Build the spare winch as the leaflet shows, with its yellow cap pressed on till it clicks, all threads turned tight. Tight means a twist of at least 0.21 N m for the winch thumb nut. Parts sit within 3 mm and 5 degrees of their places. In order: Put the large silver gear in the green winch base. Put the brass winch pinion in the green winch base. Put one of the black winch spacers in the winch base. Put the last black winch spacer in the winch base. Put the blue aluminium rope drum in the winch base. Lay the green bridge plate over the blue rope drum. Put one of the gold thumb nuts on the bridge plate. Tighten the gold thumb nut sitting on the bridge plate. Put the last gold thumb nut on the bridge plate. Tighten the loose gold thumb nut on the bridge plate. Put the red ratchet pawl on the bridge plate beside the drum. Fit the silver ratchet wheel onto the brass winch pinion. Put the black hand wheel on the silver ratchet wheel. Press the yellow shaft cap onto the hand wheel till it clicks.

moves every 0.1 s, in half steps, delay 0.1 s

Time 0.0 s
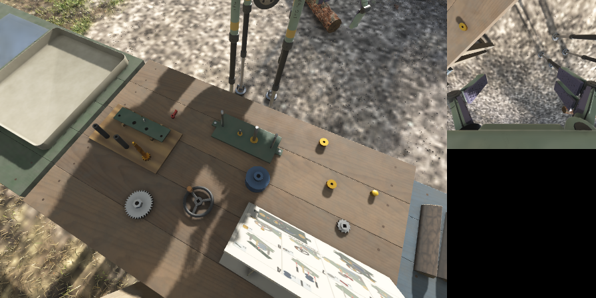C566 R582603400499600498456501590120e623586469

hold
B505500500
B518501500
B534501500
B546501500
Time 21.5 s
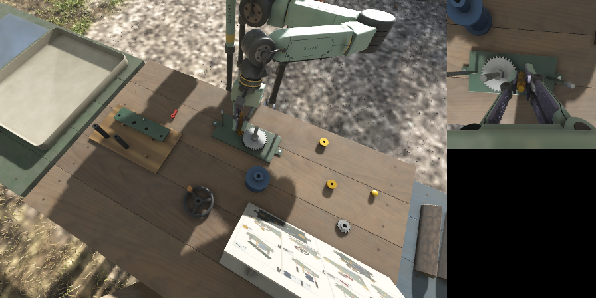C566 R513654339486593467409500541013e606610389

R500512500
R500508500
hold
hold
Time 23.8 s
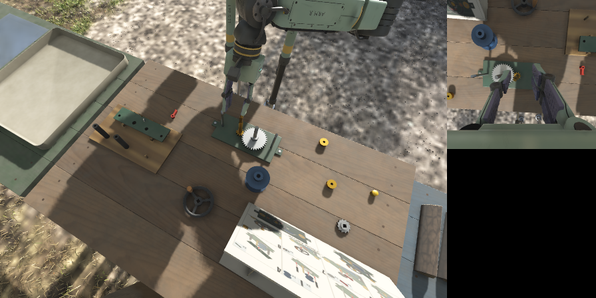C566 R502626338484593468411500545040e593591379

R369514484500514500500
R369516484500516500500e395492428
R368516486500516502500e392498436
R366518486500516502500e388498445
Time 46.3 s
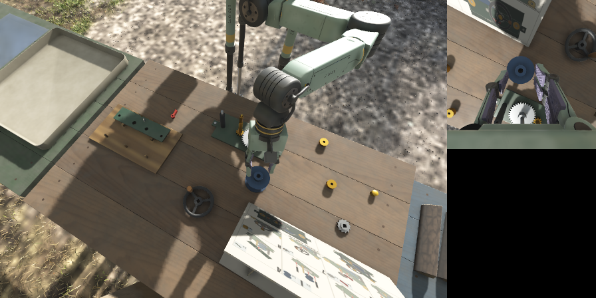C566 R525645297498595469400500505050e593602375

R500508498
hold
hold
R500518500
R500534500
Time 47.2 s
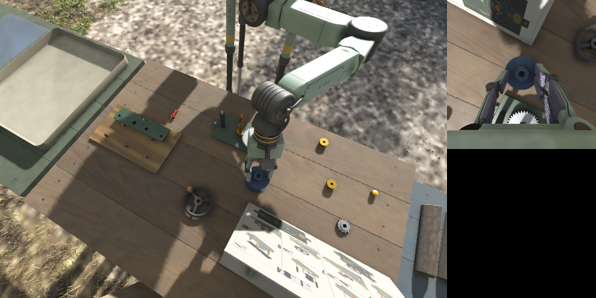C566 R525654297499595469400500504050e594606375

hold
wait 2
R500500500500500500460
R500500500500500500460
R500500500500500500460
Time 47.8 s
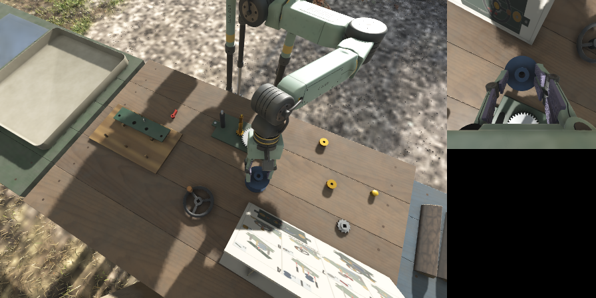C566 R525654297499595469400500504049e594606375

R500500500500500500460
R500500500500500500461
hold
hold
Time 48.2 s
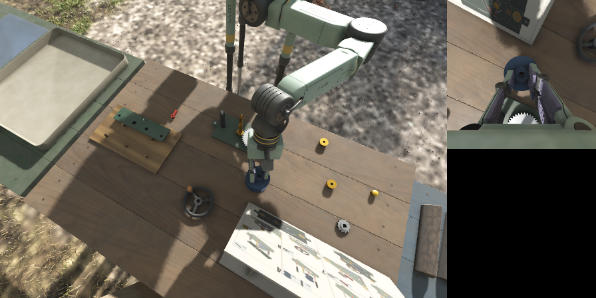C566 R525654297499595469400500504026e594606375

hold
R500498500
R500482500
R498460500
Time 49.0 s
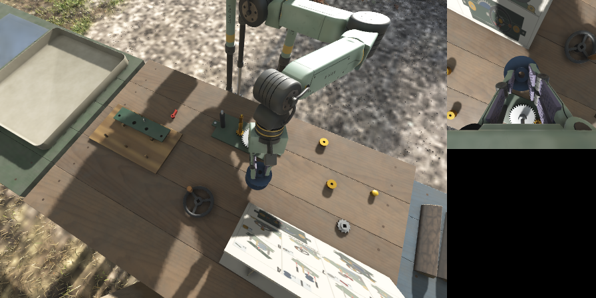C566 R524637297497595469400500509026e591598374

R494430578500546500500
R511440608500544500500
R519452619500540500500
R519464617500538500500
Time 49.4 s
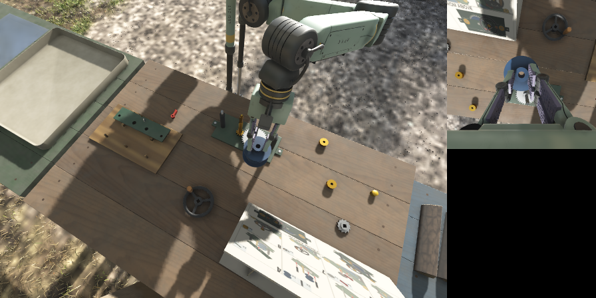C566 R523622315487595471408500540026e600596385

R517496599500532500500
R513528575500524500500
R507544540502514500500e525546521
R502542513
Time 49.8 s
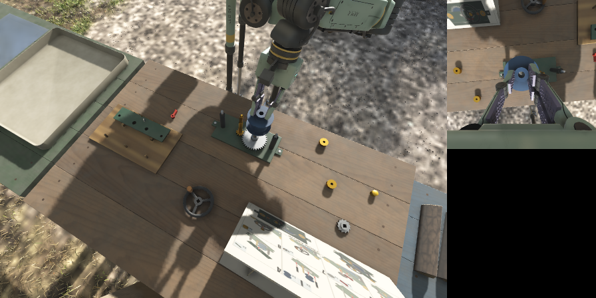C566 R526622332482595473418501557026e607600393

R500528502
hold
hold
hold
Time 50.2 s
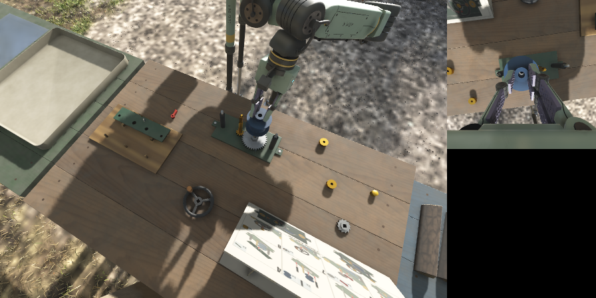C566 R526628334481595474419500559026e608605394

R500510500
R500522500
R500526500
R500520500
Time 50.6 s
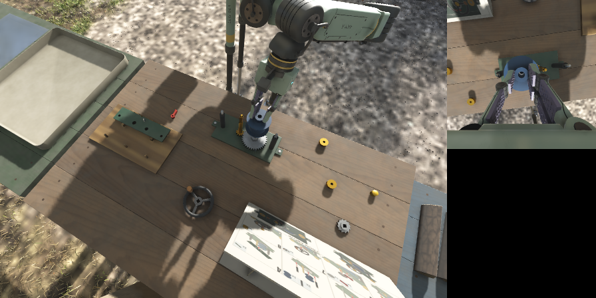C566 R526631334481595474419500559026e609607394

R500516502
R500510502
R500506500
hold
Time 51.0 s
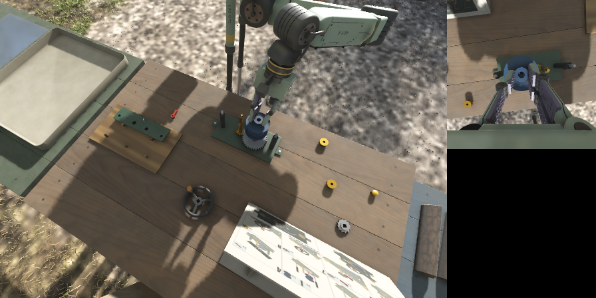C566 R526635334481595474419500559026e609609394

hold
hold
R500514500
R500530500
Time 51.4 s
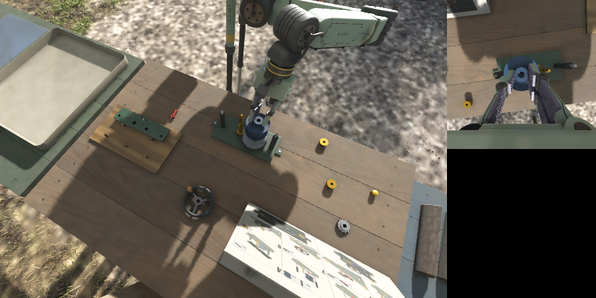C566 R526636334481595474419500559026e609609394

R500544500
R500544502498502500500
R500534500498510500500
R502520500500524500500
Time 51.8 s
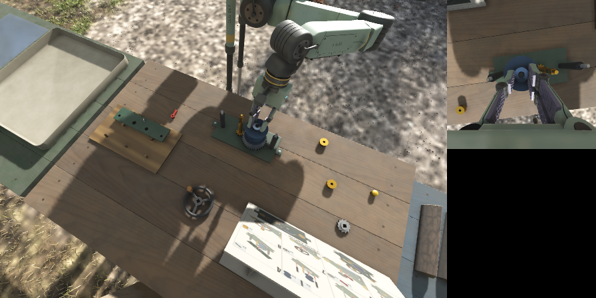C566 R526645334481595474421501561026e611615396

R502506498502546498500
R502502498503564494500
R500500498503572494500
R503500496502576498500
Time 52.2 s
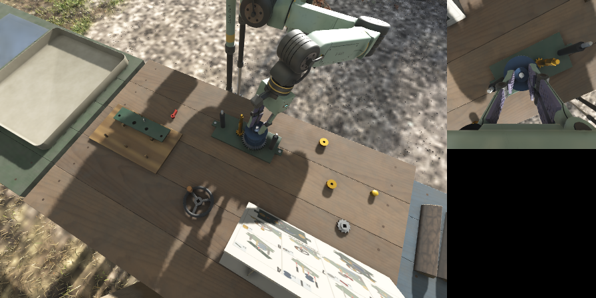C566 R526646334474596486453500588026e610619394

R503500496500576502500
R502498498499572504500
R500498498497560504500
R500498498499540504500e490502486
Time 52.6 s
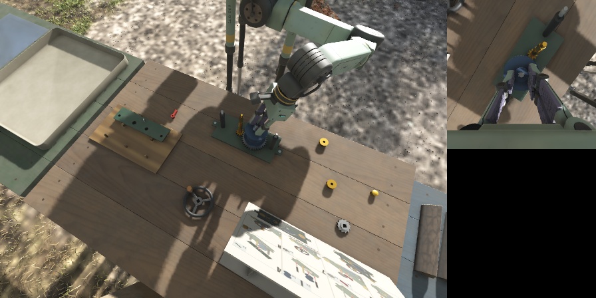C566 R527646333469595501502500600026e607623390

R500498500500520502500
hold
R500500500498502500500
hold
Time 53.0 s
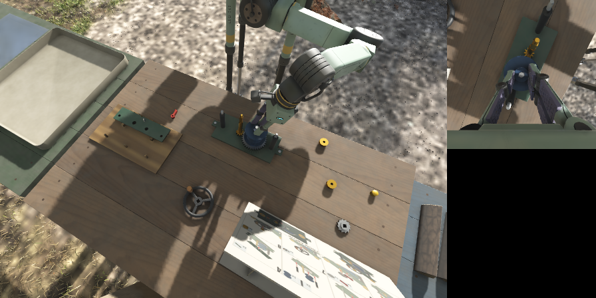C566 R527646333468595503511500599026e606623389

hold
R500504500500494500500
R500508500500490500500
R500510500500488500500
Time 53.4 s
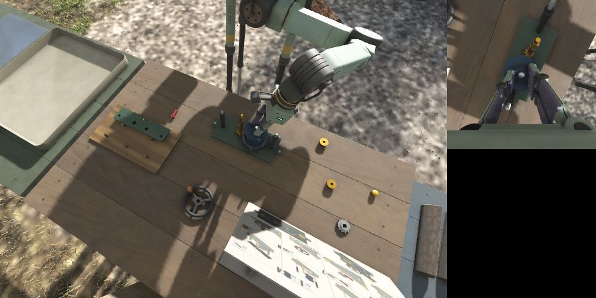C566 R527647333468595502508500600026e607623389

R500510500500488500500
R502506500500492500500
hold
hold
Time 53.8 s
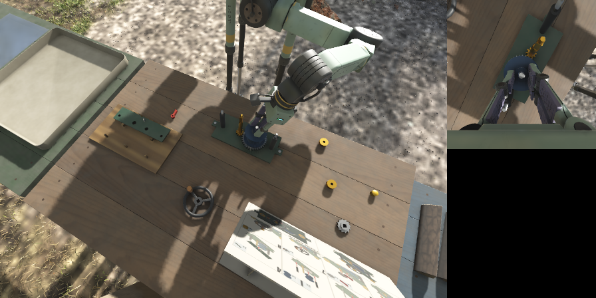C566 R527648333468595500502500600026e607624390

R500502500500500500514
hold
hold
hold
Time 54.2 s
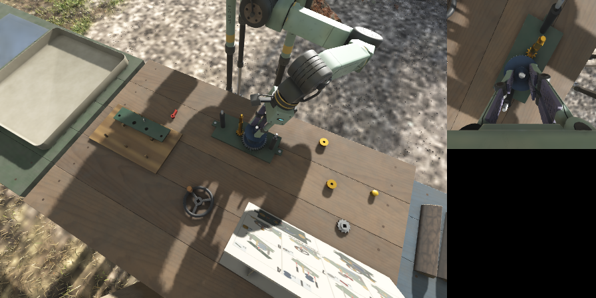C566 R527648333468595500502500600036e607624391

hold
hold
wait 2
R500482502500498500538
R500460500
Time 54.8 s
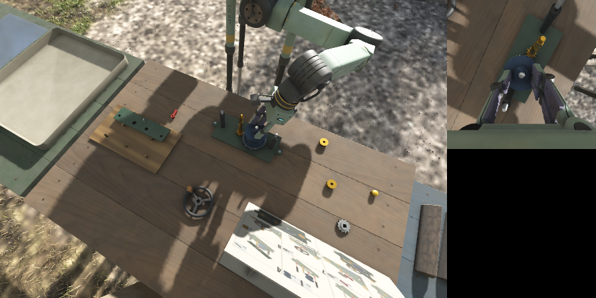C566 R527647333468595500501500600040e607623390

R500424500
R492402501498502500500e493416493
R456406506494506499500e480396484
R416434513491510496500
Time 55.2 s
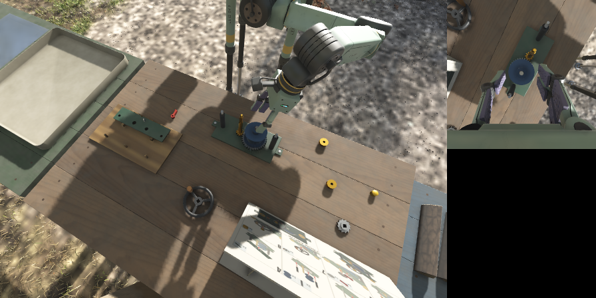C566 R523629333469595499503502600071e605607388

R389474516487512494500
R375500518485514493500
R372518520485514493500
R370524519485514493500
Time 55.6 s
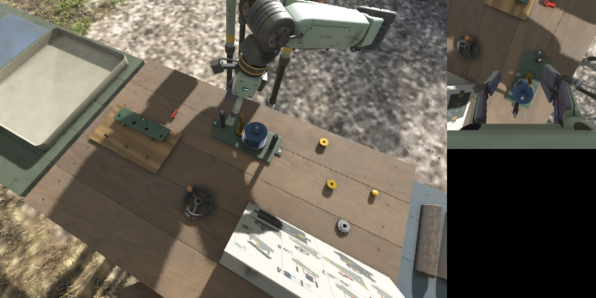C566 R498627337474596492513511598078e593598376

R374528520487516496500
R374532520488516498500e410498435
R372536520491516496500e398502435
R370538519491516494500e385496440
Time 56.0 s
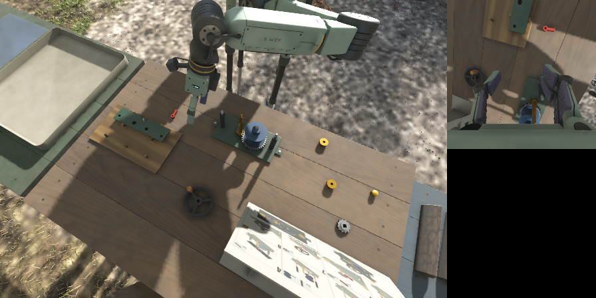C566 R475633341476596487523518596078e579595366

R374536520496516489500
R376536520502514486500
R377538518508516481500
R379540519510516477500
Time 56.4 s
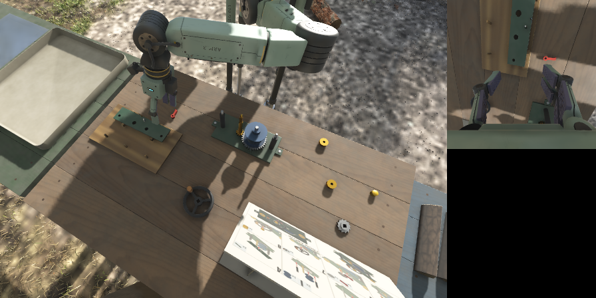C566 R445641346486599491537514592078e543593353

R389544518512514478500
R403550517514512480500e365516504
R439548509508508487500e417512507
R469540504503506494500e459516503
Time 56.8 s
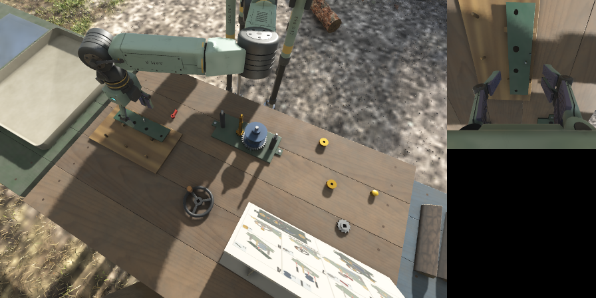C566 R425651349500600500546500589078e515595353

R492522501e490512498
hold
hold
R500500498
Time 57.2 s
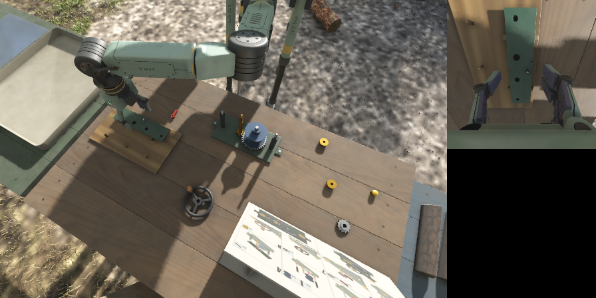C566 R424654350500600500547500588078e514596353

R500502498
R500512498
R500522498
R498536498
R498544500
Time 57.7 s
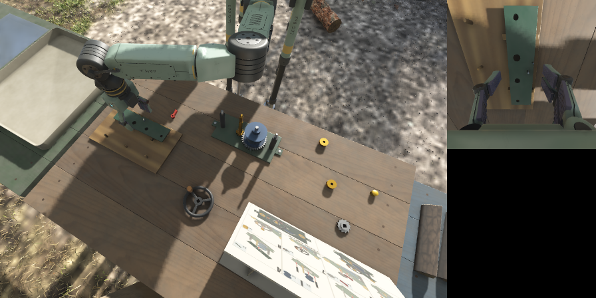C566 R424657349500600500547500588078e514598352

R500540500
R500526500
R500512500
hold
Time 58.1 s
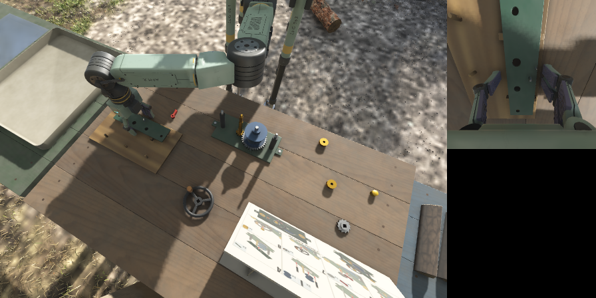C566 R424664349500600500547500588078e514601352

hold
R502500500500500500460
R502500500500500500460
R500500500500500500460
R500500500500500500460
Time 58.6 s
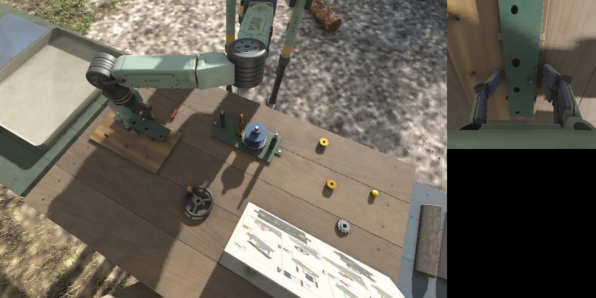C566 R424664349500600500547500588074e514601352

R500500500500500500460
R500500500500498500460
R500500500500500500490
R500500500500500500490
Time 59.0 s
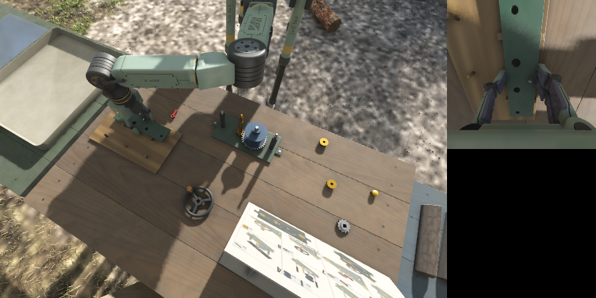C566 R424664349500600500547500588055e514601352

R500498500500500500490
R500484500
R502466498
R518438499500500502500
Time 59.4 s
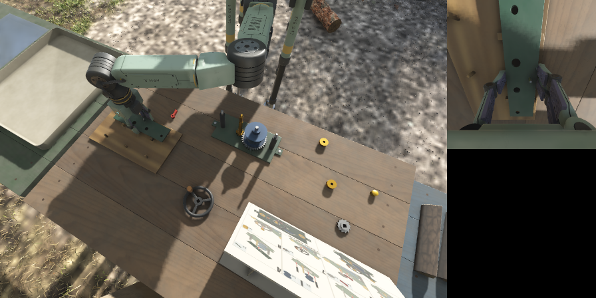C566 R424663349500600500547500588055e515600352

R541416499497500504500
R574418497493500505500
R596432497493500507500
R611444496491500506500
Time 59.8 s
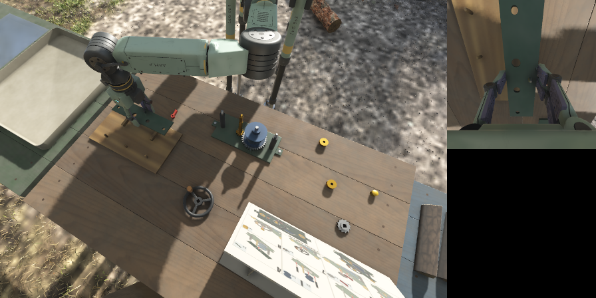C566 R435648349497600496547505588055e531591353

R613452496491500506500
R614454496491500504500
R616456497493500503500
R614460496
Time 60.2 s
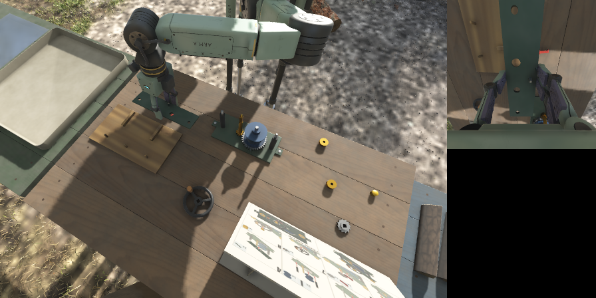C566 R456639348492599490547513587055e551587356

R618462497498498498500
R618464497501498496500
R621468495501500494500
R619476495505500493500
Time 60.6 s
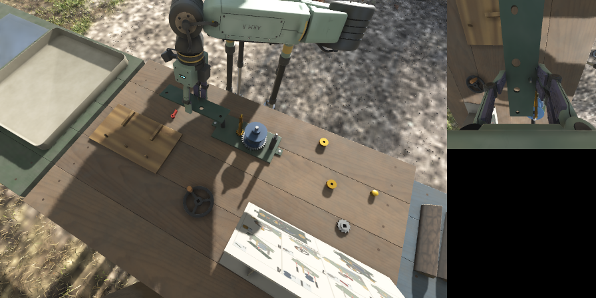C566 R484630347493599488546514587055e578587368

R623482496507500493500
R622486498511500494500
R618494499513500494500e567502567
R604512497513500494500e558500563
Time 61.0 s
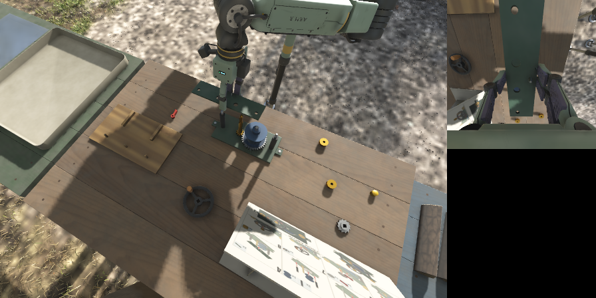C566 R509627347497600494547507588055e595590382

R586530497511500494500e544514547
R549538499e526524523
R518534499e513520508
R502518500e502508500
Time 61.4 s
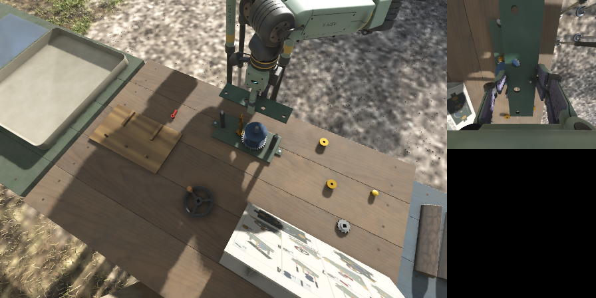C566 R524634346500600500548500588055e602594388

R500504500
hold
hold
R494498489
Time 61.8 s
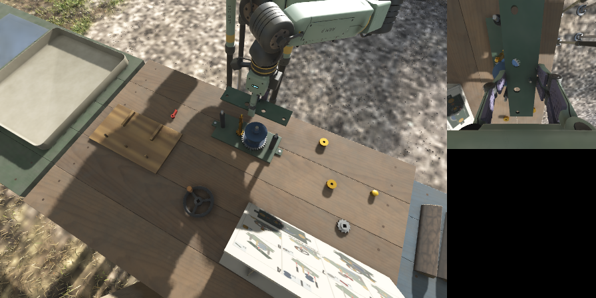C566 R524635346500600500548500588055e602594388

R488500475
R482502464
R479506460500498500500
R485520473
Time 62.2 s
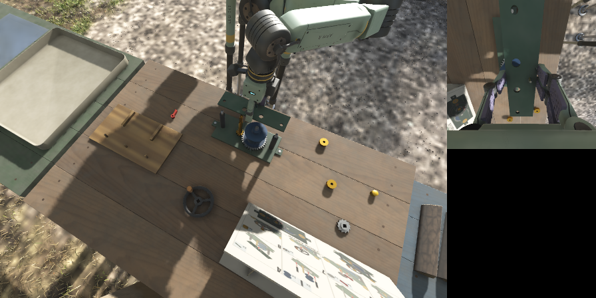C566 R521636341500600501547499588055e599594385

R496532491
R500532500
R502522500
R500514502
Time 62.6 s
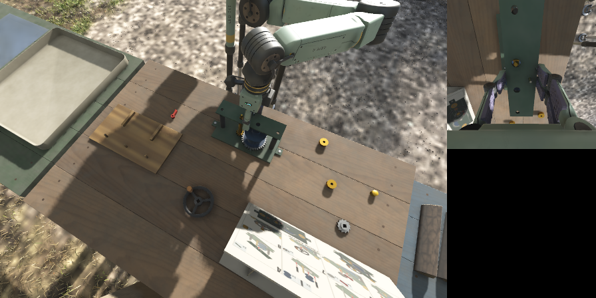C566 R520643338500600500547500588055e598597382

R500510502
R500506500
hold
hold
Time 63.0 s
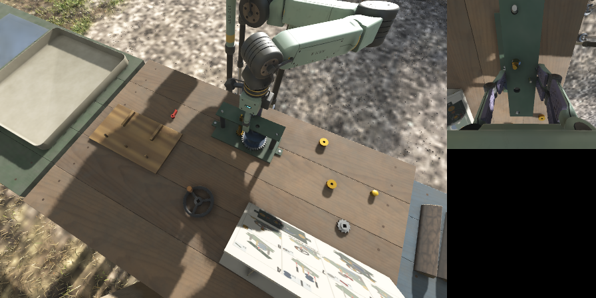C566 R520645338500600500547500588055e598598382

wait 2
R500502500
R500510500
R500514500
R502512500
R502506500
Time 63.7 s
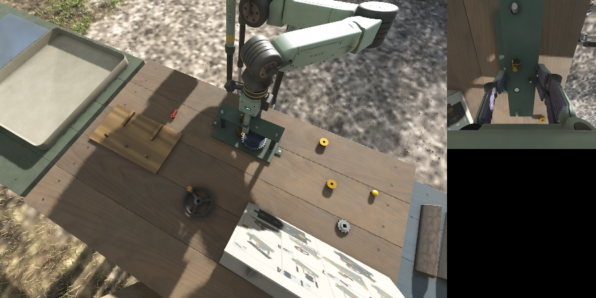C566 R520647338499600501547500588055e599600382

hold
hold
R500498502
R500496502498502498500
R500494500
